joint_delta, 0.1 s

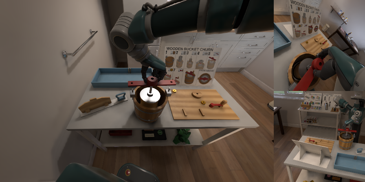R joints 134 0 -111 94 109 -99 134, 460 73 271, -2 -1 -100, 59 -81 0, 42, tips 16 19 124, 24 75 126, 6 77 125, -10 42 56, -22 41 51. Torso joints 599. Base. Camera 129 26 541, 64 23 -73, 34 -94 0

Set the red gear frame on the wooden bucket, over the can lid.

R497499499503498502504485t503535489i498481495m500482495r500500500l501500501
